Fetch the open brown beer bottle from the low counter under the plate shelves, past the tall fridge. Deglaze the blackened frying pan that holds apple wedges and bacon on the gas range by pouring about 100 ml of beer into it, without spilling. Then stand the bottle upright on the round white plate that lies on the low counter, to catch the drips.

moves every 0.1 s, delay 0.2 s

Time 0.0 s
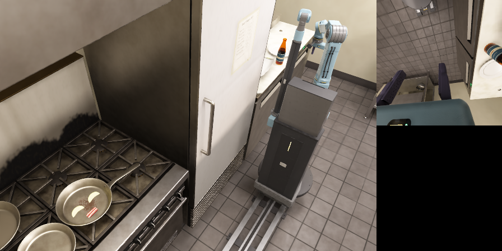C545 R725793732499600500420499560072e714714656

hold
R499501502500501502500
R498504505500504505500
R496508512500508510500
R493513519499512516500
R492516524499516520500
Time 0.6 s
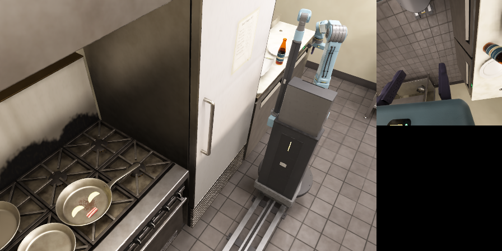C545 R724794734494600500423495564072e714714658

R491518527499519523500
R490518528500519525500
R490518530500520526500
R490518531499520525500
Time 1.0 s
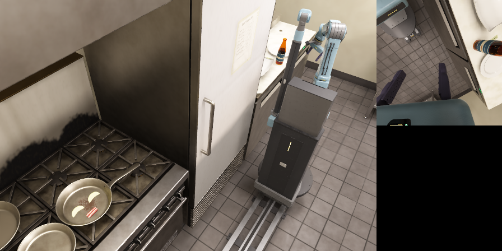C545 R720801745463593504446476580072e719717670

R490517530499520525500
R491517531500520525500
R492517530500520525500
R492517531500520526500
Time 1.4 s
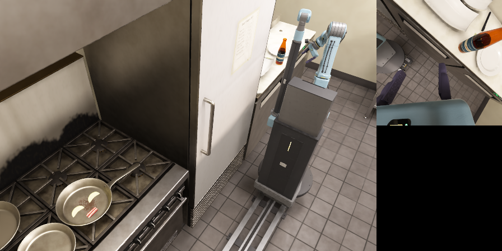C545 R716808758435573518484463592072e727723684

R492516531500520525500
R493516531500519525500
R493516531500519525500
R495517532499520525500
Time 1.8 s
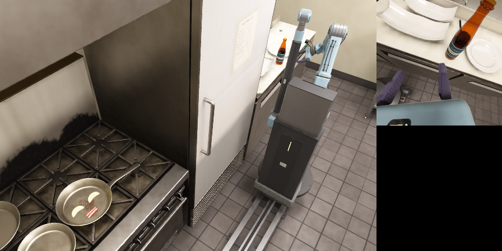C545 R712815772421546540526465590072e736731696

R495516530499520525500
R495515529500519524500
R496514527500517522500
R497511521500514518500
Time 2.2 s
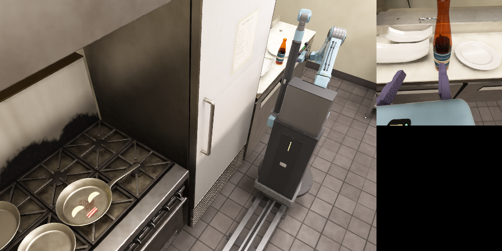C545 R710823786424516563561483578072e743743709

R498507513500509511500
R499503506500505506500
hold
hold
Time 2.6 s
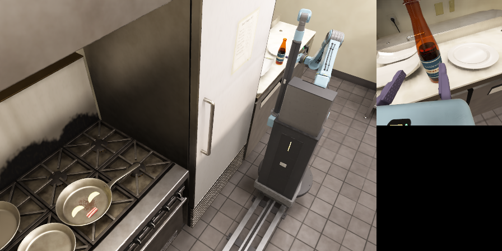C545 R710827794435501576576499565072e746753717

R499500500
hold
hold
R499500501
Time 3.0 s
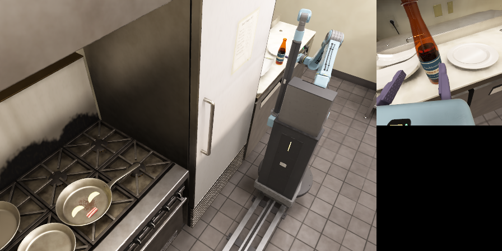C545 R709827794436500576576500564072e746754718

hold
hold
hold
R497502504
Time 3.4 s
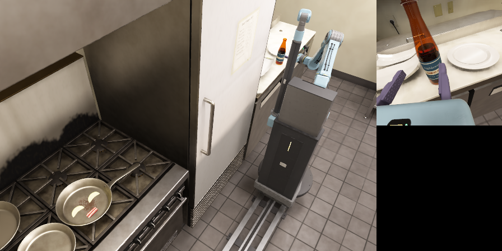C545 R709827794435500576576500565072e746754718

R493505510
R488510517
R484513523
R482511525
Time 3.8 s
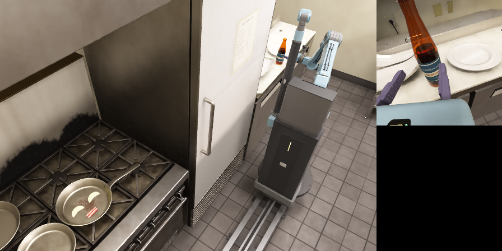C545 R707829797436500576576500564072e745756719

R483507523
R485503518
R487501514
R490500508
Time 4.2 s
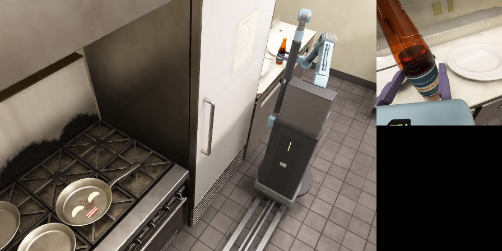C545 R700833808435500576576500565072e740762726

R494500503500500500460
R497500500500500500460
R499500499500500500460
R499500499500500500460
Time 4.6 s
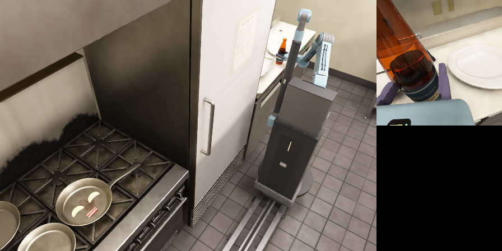C545 R696833811435500576576500565069e737764728

R500500500500500500490
R500500500500500500490
R500500500500500500490
hold
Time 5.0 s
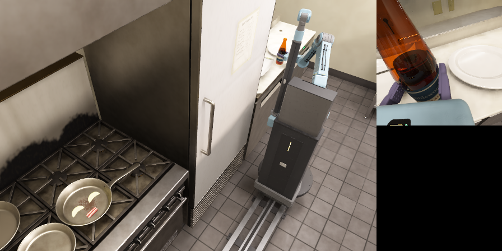C545 R695833811435500576576500565058e737764728

hold
hold
hold
R501500500
